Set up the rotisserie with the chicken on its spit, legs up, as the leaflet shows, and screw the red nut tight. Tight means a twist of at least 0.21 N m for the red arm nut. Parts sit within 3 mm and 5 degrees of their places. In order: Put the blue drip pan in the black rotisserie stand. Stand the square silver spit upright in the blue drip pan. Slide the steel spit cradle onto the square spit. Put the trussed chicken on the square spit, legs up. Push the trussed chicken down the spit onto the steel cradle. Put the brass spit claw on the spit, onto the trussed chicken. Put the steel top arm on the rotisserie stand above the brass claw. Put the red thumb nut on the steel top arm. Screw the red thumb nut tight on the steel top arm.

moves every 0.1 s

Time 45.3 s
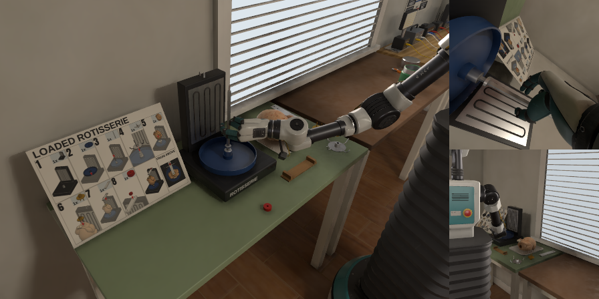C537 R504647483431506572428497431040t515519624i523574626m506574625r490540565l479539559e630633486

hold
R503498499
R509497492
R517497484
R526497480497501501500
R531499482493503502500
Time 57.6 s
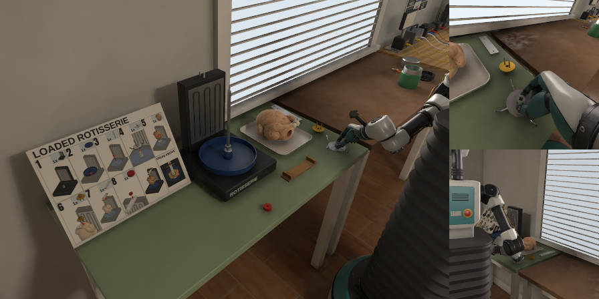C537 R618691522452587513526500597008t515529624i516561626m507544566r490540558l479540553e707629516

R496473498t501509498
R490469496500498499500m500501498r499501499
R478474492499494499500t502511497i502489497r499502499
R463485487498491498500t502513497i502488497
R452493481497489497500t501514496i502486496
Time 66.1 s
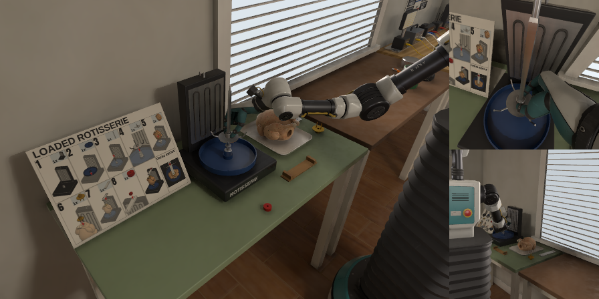C537 R504657486462587468434500576008t515530624i516560626m507545563r490543556l478542551e620625487

R502515499
R502510500
R502509500
hold
hold
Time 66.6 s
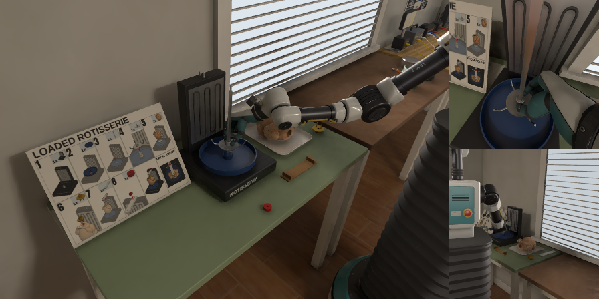C537 R504664486462587468434500576008t515530624i516560626m507545563r490543556l478542551e620626485

hold
hold
R502498500
Rt501509497i501491497
Rt499500500i500499500
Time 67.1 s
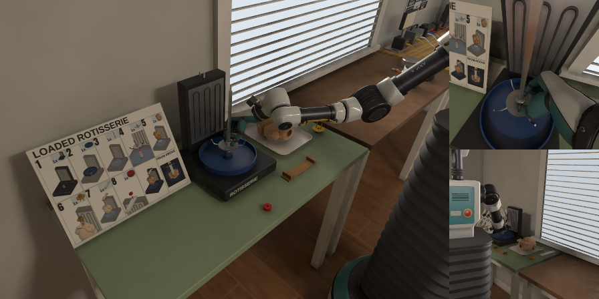C537 R504664486462587468434499576008t515530624i516560626m507545563r490543556l478542551e620626485

R501497499t500498500i500502500
Rt500496500i500504500
Rt501491499i500512499m500500502r500499502l500499501
Rt500489500i499514499m500500504r500499504l501498504
Rt500494500i500510500m500499504l500499503
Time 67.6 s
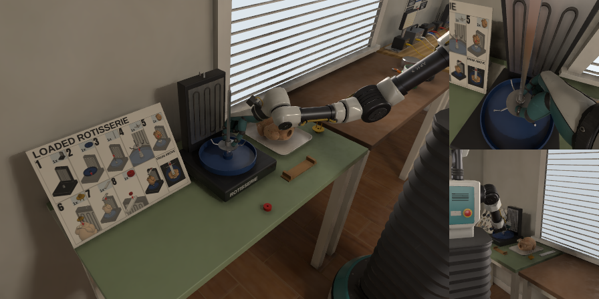C537 R504664486462587468435499576022t515521624i515571625m507545565r490542558l478541552e620626485

Ri500503500m500500506r500499506l501498505
Rm500500506r500499505l500500503
Rm500500506r500499505l500500503
Rm500499504r500500502l500500502
R502497500r500500502
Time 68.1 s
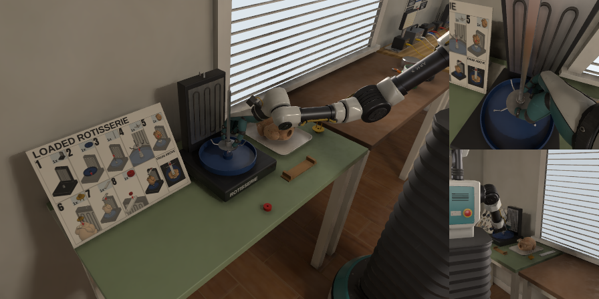C537 R504664486462587468435499576025t515519624i515574625m507544573r490540565l478540557e620626485

hold
Rl501500501
R504492502
R508482506
R513470510500499500500l500499501
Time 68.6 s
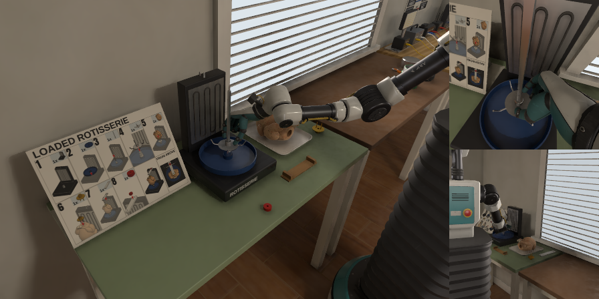C537 R505661487462587468435499576025t515519624i515574625m507543574r490541566l479540559e621626487

R518462513501498499500
R520466513503495498500t500498500i500502500
R519479509507489497500
R517492506510485496500
R515498503511483495500
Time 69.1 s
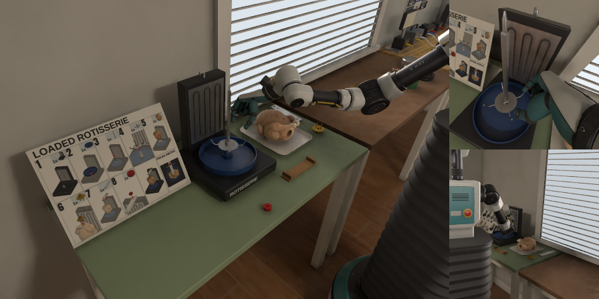C537 R514649493469591471425496566027t515517624i515576625m507543574r490541566l478539560e626627500

R515500503511483495500
R515501503511483495500
R515502503511483495500
R515502502511483496500
R515501502511483496500
